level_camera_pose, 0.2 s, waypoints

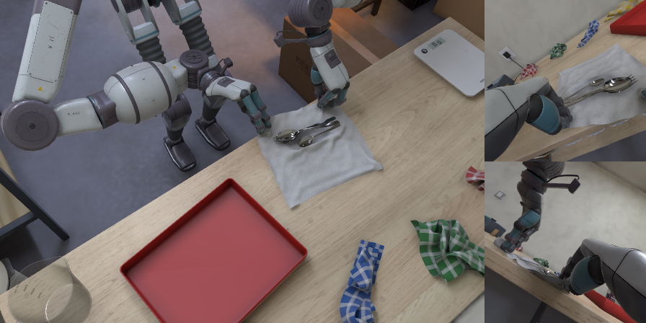R 53 913 643, 57 56 -60, 39 -83 -41, 0, tips 19 51 154, 30 63 155, 4 61 155. L 221 914 719, 0 100 -1, -65 0 76, 0, tips 19 -51 153, 31 -57 153, 7 -64 155. Base. Camera 1790, 0 87 50, 100 0 0
R513728411557556440539417459000t500500500i500500500m500500500 L555728430500600499435500576000t500500500i500500500m500500500 B500500500

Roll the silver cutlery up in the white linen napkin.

R513728410556559442540419457000t506536483i498477488m503488494 Lt507467485i497519491m500513494
